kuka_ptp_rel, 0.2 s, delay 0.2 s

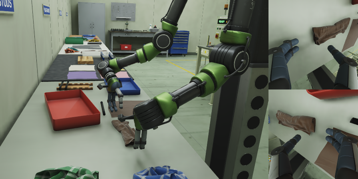R joints 15 13 55 57 -108 53, 444 -161 889, -11 48 -87, 29 -82 -49, 69, tips 0 -43 145, 12 42 147, -12 42 147. L joints 16 1 70 63 -102 61, 407 144 891, -2 -50 -86, -13 -86 50, 80, tips 0 50 146, 12 -48 147, -12 -48 147. Torso joints 832. Base. Camera 609 937 1316, -21 -93 -29, -98 21 4

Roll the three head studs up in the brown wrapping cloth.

R: PTP_REL {A1 -2.74, A2 -1.00, A3 4.24, A4 -4.09, A5 -0.96, A6 -0.59}
R: GRIP(69.7)
L: PTP_REL {A1 -3.17, A2 0.04, A3 2.59, A4 -3.82, A5 -0.73, A6 0.21}
L: GRIP(81.8)
